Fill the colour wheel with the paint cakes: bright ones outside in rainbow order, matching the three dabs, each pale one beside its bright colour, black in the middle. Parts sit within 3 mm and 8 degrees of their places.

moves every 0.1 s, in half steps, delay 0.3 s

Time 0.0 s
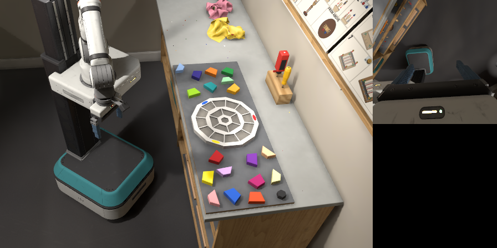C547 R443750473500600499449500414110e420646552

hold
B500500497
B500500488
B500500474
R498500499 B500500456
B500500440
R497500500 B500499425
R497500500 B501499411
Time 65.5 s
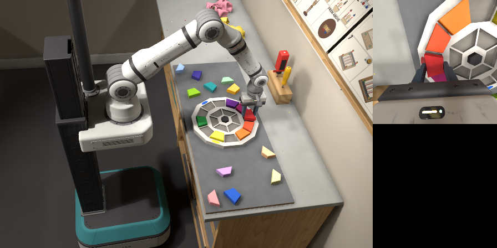C547 R590813558500600500401500483044e529686544

hold
hold
hold
hold
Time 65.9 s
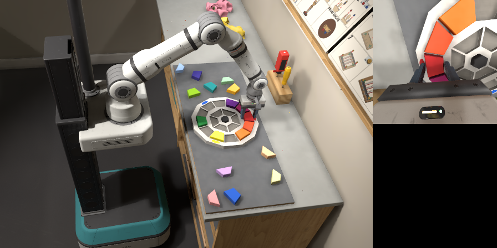C547 R590816558500600500401500483050e530688545

hold
R500482500
R499468504
R496464517500508500500
R490474539500518500509
R484484568500532500500
R478492592498542499500
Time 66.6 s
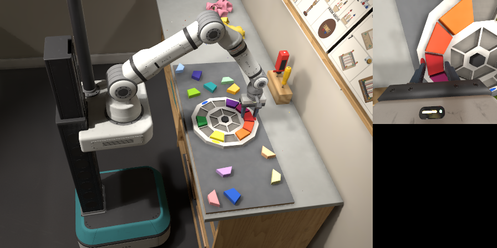C547 R590812558500600500401500483050e528685545

R475496605498550499500
R474498612500554500500
R473500614500554500500
R473502614500554500500
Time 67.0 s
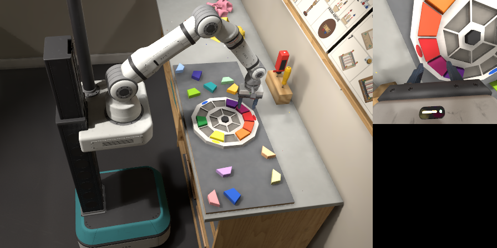C547 R587809573500600499400500507059e525684554

R475504608501550498500
R477506597501546498500
R481510574500536500500
R488514553500526500500
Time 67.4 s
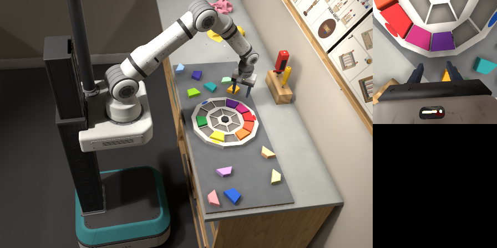C547 R582810596500600499410500544059e521687567

R494514529501514498500
R496512510
R500506503502502501500
hold
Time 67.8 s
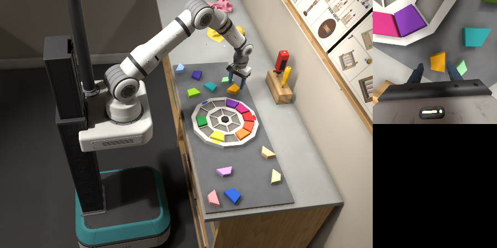C547 R578812610500600499422501563059e520691573

R500500500500500500500
hold
hold
R500514500
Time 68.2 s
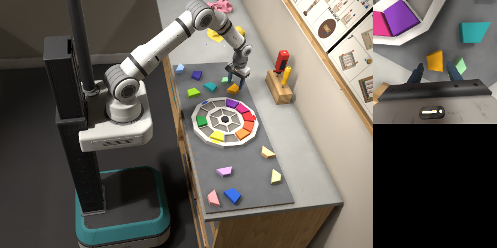C547 R578813611500600499423500564059e520692574

R500528500
R500530500
R500522500500500500460
R500512500500500500460
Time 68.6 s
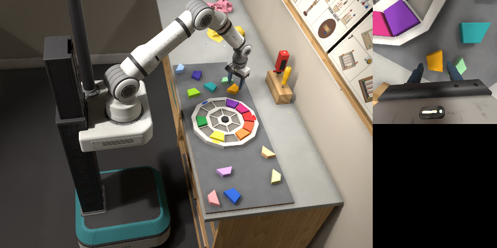C547 R578814611500600499423501564059e520692574

R500506500500500500460
R500502500500500500460
R498500499500500500490
R498500499500500500490
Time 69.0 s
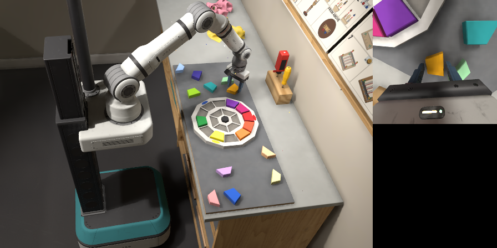C547 R578819611500600499423501564050e522696575

R500500500500500500490
hold
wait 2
R500482500
R498464496500496500500
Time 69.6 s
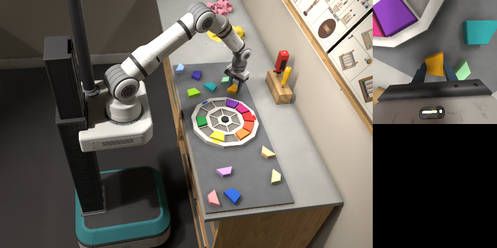C547 R578819611500600499423500564044e522696575

R496446480501484498500
R493444457500466500500
R492456424502440501500
R489474397500416503500
R486488379499402502500
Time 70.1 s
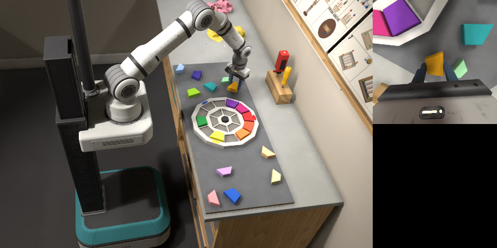C547 R578813610500600499421501561044e520691573

R484494372499396502500
R482496371500394500500
R484498369500394500500
R484498369500392500500
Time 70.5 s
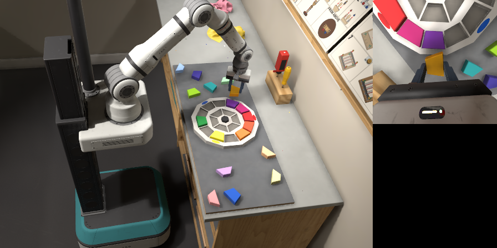C547 R575807588500600500400500504044e518679559

R485498371499392502500
R485498371499392502500
R484498372499394502500
R484502378499400502500
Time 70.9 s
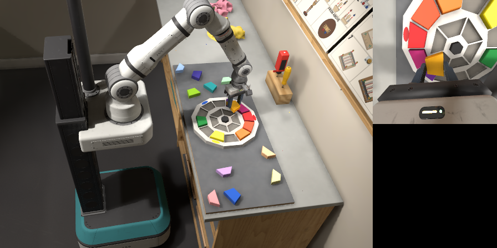C547 R572807561501600500424501435044e518673544

R485504389499408502500
R490508414500428500500
R493510441500450500500
R497510470498472499500
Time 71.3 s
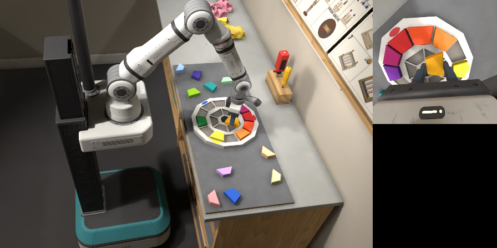C547 R569807539500600500477500403044e518671533

R498508487497486500500
R500504497
R501500498500500500500
hold
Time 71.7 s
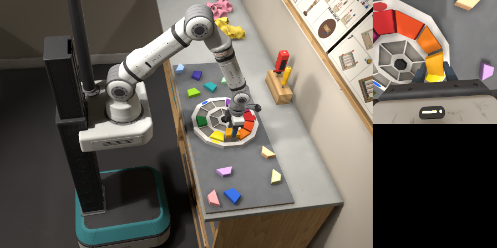C547 R568809525500600500517500401044e518671526

hold
hold
R499512502
R499526502
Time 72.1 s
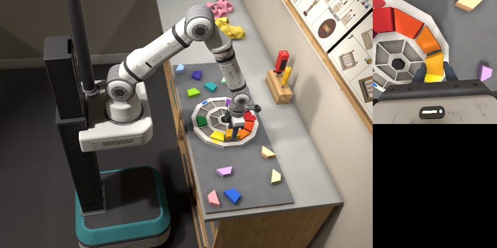C547 R568809525500600499518499402044e519671526

R498532499
R500528500500500500510
R500518500500500500506
R500510500
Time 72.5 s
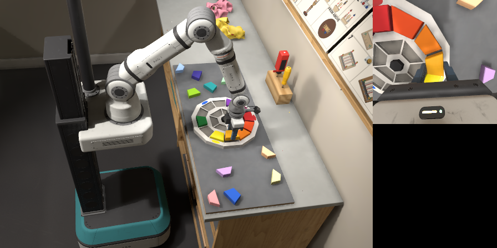C547 R567813525500600499518499402044e521674526

hold
hold
hold
hold
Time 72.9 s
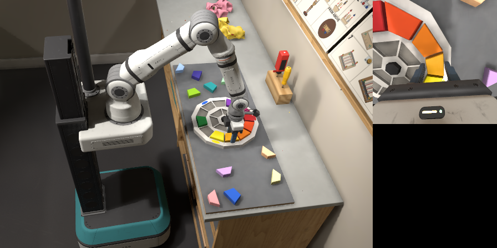C547 R568816525500600499518499402050e523676526

hold
R500484500
R500468497500496500500
R499466480500482500500
R497476455500464500509
R496486422500438500500
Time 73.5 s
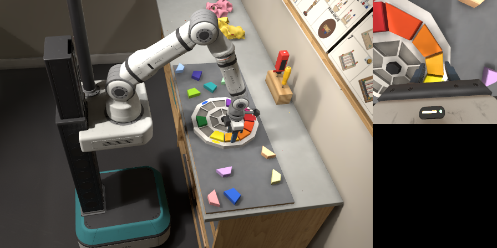C547 R568813525500600499518499402050e521674526

R495490395502418501500
R496494377502402501500
R497498370500396500500
R497500370498392499500
